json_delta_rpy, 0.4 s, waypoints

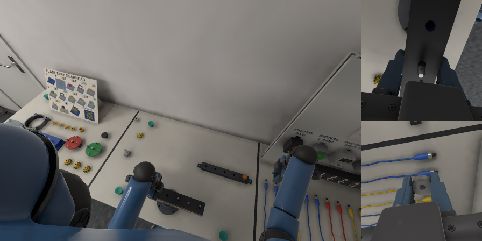R 500 -316 142, 0 0 -100, 100 2 0, 27. L 265 199 121, 0 -6 -100, -100 0 0, 50. Base. Camera 102 24 908, 59 20 -78, 32 -95 0

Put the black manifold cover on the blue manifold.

{"right": {"position": {"x": -0.4, "y": -0.1, "z": -0.3}, "grip": 0.18}, "left": {"position": {"x": -0.2, "y": -0.8, "z": -7.0}, "rotation": {"roll": -0.3, "pitch": 0.0, "yaw": 0.0}, "grip": 0.70}}
